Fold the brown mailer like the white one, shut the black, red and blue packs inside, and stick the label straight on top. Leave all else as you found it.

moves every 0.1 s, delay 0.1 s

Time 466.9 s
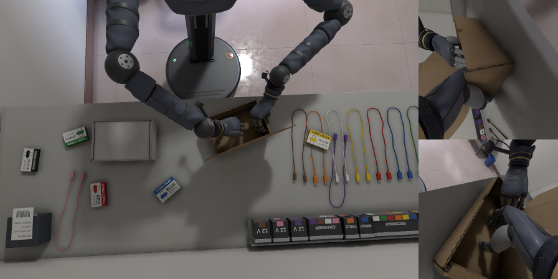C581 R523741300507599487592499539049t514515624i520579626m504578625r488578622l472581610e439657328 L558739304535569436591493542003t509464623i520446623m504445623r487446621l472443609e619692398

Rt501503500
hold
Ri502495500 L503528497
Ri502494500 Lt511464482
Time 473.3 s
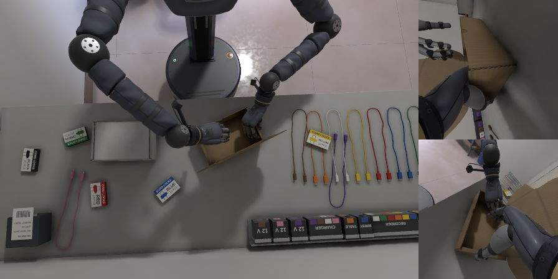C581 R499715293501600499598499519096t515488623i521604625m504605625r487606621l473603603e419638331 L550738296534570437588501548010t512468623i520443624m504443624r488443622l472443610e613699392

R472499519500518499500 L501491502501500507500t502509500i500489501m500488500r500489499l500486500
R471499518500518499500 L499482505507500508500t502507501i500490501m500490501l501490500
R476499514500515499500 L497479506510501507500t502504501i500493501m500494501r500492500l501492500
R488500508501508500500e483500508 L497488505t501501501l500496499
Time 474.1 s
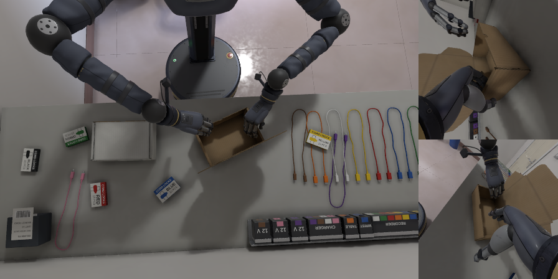C581 R487715301502600499600498492096t515488623i521606624m504606625r487606621l473602604e400637339 L549731299525579443587507548031t514476624i521431625m504431625r487430622l472428609e616693391

Re489528501
Re491528501
Re493530501
Re493531502
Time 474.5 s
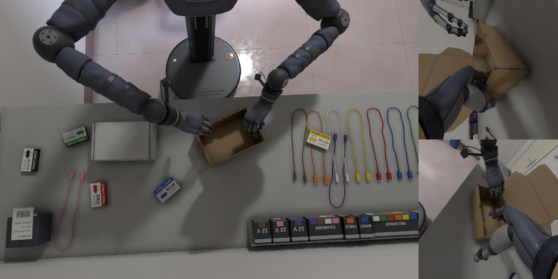C581 R487714301502600499600498492096t515488623i521606624m504606625r487606621l473602603e396649339 L549731299525579443587507548031t514476624i521431625m504431625r487430622l473427609e616693391

Re495532503 Le499501500
R500500501e497532503
Rl499502499e498533504
Re501534504
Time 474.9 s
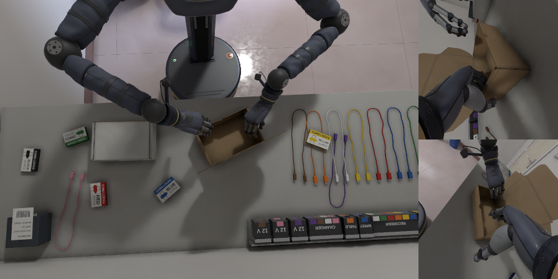C581 R487714301502600499600498491096t515488623i521606624m504606625r487606621l473603603e394663341 L549731299525579443587507548031t514476624i521431625m504431625r487430622l473427609e616693392

Re503533504
R501500500e506532504
Re507532505
Re509531505
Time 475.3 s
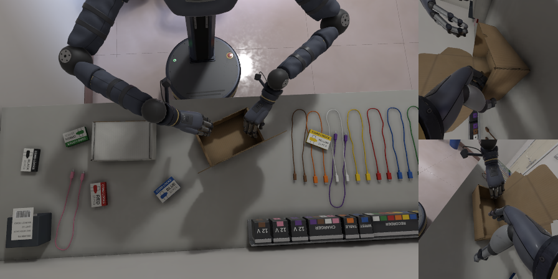C581 R487715301502600499600498491096t515488623i521606624m504606625r487606621l472604602e396677342 L549731299525579443587507548031t514476624i521431625m504431625r487430622l473427609e616693392

Re512533506
Re515534507
Re517533507
Re520532507
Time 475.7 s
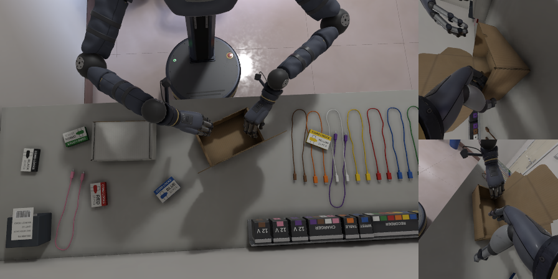C581 R487715301502600499600498491096t515488623i521606624m504606625r487606621l472604602e402691345 L549731299525579443587507548031t514476624i521431625m504431625r487430622l473427609e616693392

Re523531508
Re526529508
Re528528508
R500500501e529526509 L500499501t501502500i500497500m500497500r500498500l500498500
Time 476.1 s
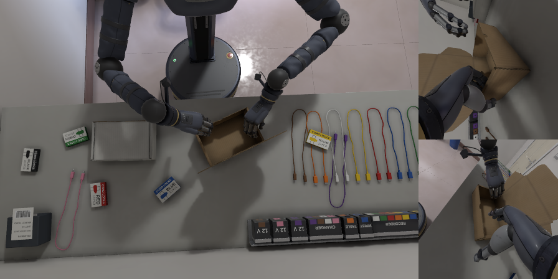C581 R487715301502600499600498491096t515488623i521606624m504606625r487606621l472604602e413703349 L549731299525579443587507548031t514476624i521431625m504431625r487430622l473427609e616693392

R491499506500505500500e513522514 L500488503506500502500t501508500i500492500m500492500r500492500l500493500
R480498513500513499500 L499475506513500504500l500493500
R472498517499518499500 L498467508516500505500
R470498518499519499500 L498466512517501505500
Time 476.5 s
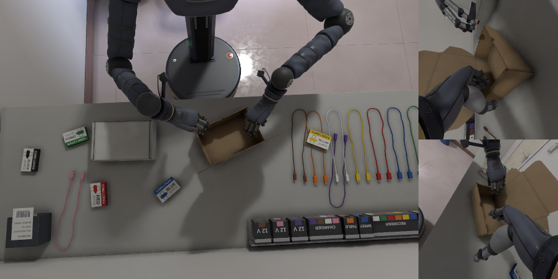C581 R478714306503600498596496472096t515488623i521606624m504606625r487606621l472604602e411711357 L548721302520589458587503549046t515484624i521423625m504423625r487422622l473420609e617687388

R471499517500518500500 L497473523516502506500
R473499517501518500500e483511526 L494481535514502507500
R474498518501518499500e487512527 L492487544512502509500
R473498518500518499500e493515528 L490490549511503509500
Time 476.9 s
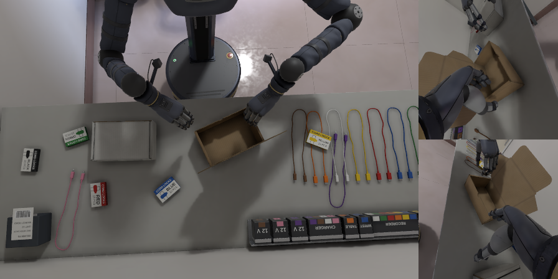C581 R468713312504600498587495450096t515488623i521606624m504606625r487606621l472604602e403716368 L546714315510596474588503547046t515484624i521423625m504423625r487422622l473420609e621681390

R472498517500518500500e511523528 L490492550511503509500
R473499517500518500500e526527527 L489493549511502509500
R482500512501513500500e522519518 L490493548511502510500
R493500505e510507506 L490493548510502509500
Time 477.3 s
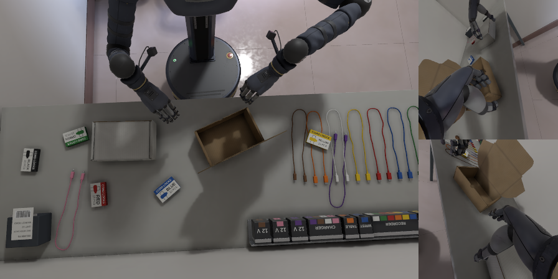C581 R457713319505600496572494431096t515488623i521606624m504606625r487606621l472604602e409725379 L541711337496599489589508544046t515484624i521423625m504423625r487422622l473420609e626676400

L493495533507502506500
hold
hold
L500501499
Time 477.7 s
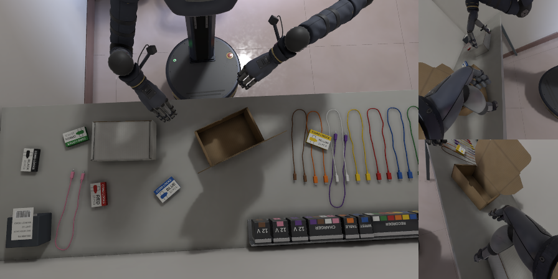C581 R457713319504600497571495430096t515488623i521606624m504606625r487606621l472604602e410725379 L539710346491599495590510543046t515484624i521423625m504423625r487422622l473420609e628674404

R500500500
hold
hold
hold
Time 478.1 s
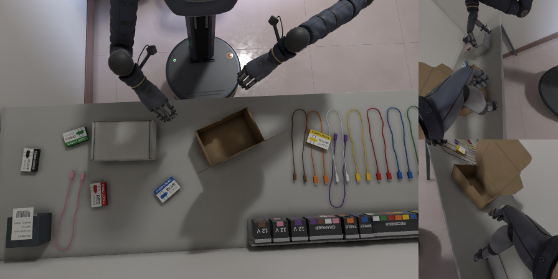C581 R457713319504600497572495430096t515488623i521606624m504606625r487606621l472604602e410725379 L539710346491599495590510543046t515484624i521423625m504423625r487422622l473420609e628674404

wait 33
B500500498
B500500493
B499500483
B498500472
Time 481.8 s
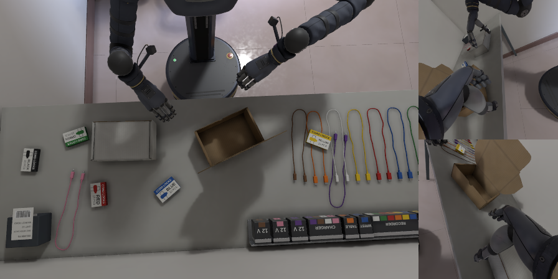C581 R454713320504600497569495428096t515488623i521606624m504606625r487606621l472604602e409725381 L536710345491599496591510540046t515484624i521423625m504423625r487422622l473420609e628674402

B497500462
R498500501 L498499500 B497500454
B496500446
B495500439
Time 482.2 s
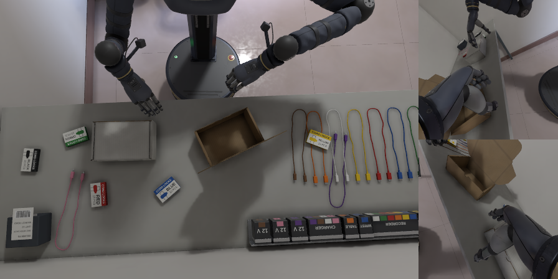C581 R440713327503600496560495420096t515488623i521606624m504606625r487606621l472604602e402725394 L525710341490599497595510529046t515484624i521423625m504423625r487422622l473420609e622674385

B495500432
B495500427
L499500500 B495500422
R499500500 B494500419
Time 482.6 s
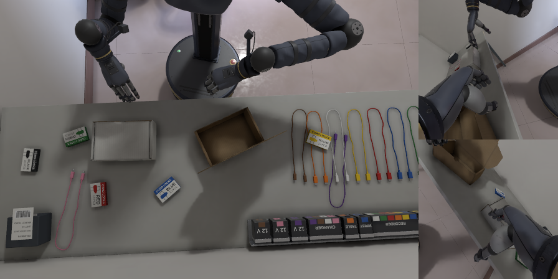C581 R419713343502600496542495409096t515488623i521606624m504606625r487606621l472604602e396725416 L504710339490599499599510508046t515484624i521423625m504423625r487422622l473420609e609674361

B494500417
B494500417
B494500418
B494500420
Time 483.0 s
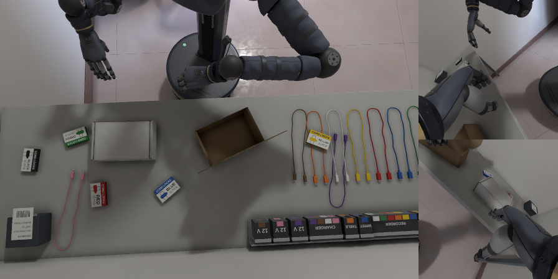C581 R399713366501600495519495402096t515488623i521606624m504606625r487606621l472604602e395725442 L481710341490599501598510484046t515484624i521423625m504423625r487422622l473420609e588674337

B494500423
B495500427
B495500433
B496500440
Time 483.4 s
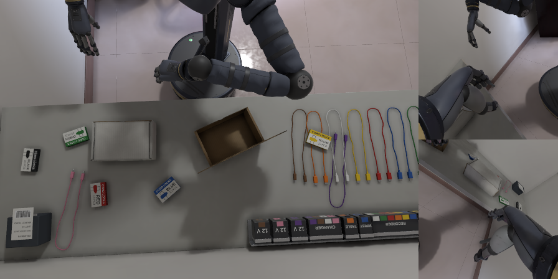C581 R386713392500600495495495400096t515488623i521606624m504606625r487606621l472604602e399725465 L459710349491599504592510461046t515484624i521423625m504423625r487422622l473420609e565674321

L501500499 B496500448
R501500499 B497500457
B497500466
B498500476
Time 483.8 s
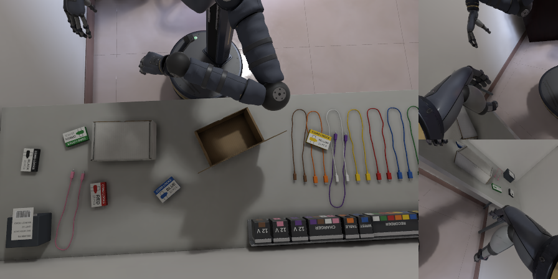C581 R381713407500600495483495402096t515488623i521606624m504606625r487606621l472604602e404725479 L449710354491599505586510450046t515484624i521423625m504423625r487422622l473420609e549674314

B499500486
R501499499 L501500500
hold
R500500499
